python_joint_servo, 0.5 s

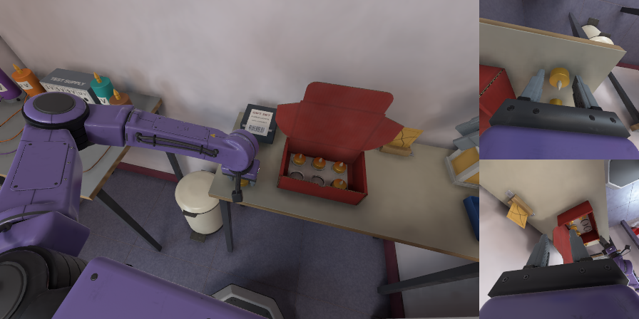R joints 115 60 73 74 -27 -102 -27, 584 -349 248, 13 40 -91, -95 30 -1, 40. L joints 93 42 71 117 -87 -84 106, 464 121 23, 24 1 -97, -4 100 0, 56. Torso joints 687. Base. Camera 120 22 613, 56 18 -81, 30 -95 0
right.servo_j([2.002, 1.042, 1.280, 1.299, -0.467, -1.777, -0.470])
right.gripper.move(0.040)
left.servo_j([1.616, 0.740, 1.235, 2.040, -1.510, -1.469, 1.850])
left.gripper.move(0.056)
torso.move(0.687)
base.move(0.000, 0.000, 0.000)

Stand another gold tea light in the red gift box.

right.servo_j([2.001, 1.041, 1.279, 1.298, -0.468, -1.777, -0.470])
left.gripper.move(0.030)
